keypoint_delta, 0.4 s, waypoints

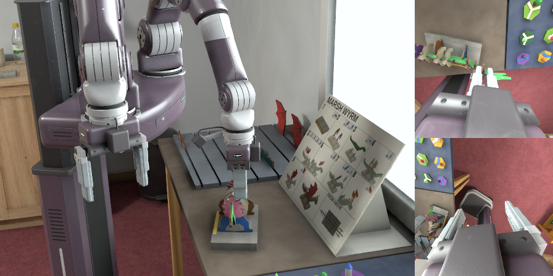R -181 432 931, 0 100 0, -85 0 -53, 94. L 52 570 1172, 2 100 0, -9 0 -100, 13. Base. Camera 719, -1 35 94, 100 4 0

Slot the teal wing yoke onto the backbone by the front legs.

R500500500499500500499500500 L510462544504500500493500500 B500500500
